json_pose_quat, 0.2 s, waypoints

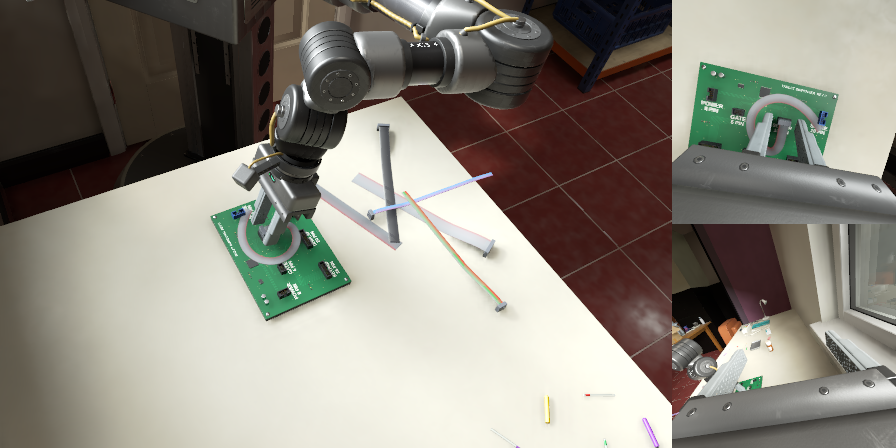R 495 55 345, 66 75 -7, 74 -67 -6, 110. L 423 377 34, 24 -19 -95, -62 -78 0, 32. Camera 888 606 745, -58 -15 -80, -38 92 10
{"right": {"position": [0.495, 0.055, 0.345], "rotation": [0.299, -0.677, -0.278, -0.613], "gripper": 0.110}, "left": {"position": [0.423, 0.377, 0.034], "rotation": [0.051, 0.933, -0.325, 0.148], "gripper": 0.032}}

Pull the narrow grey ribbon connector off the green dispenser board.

{"left": {"position": [0.423, 0.377, 0.032], "rotation": [0.050, 0.933, -0.325, 0.148]}}
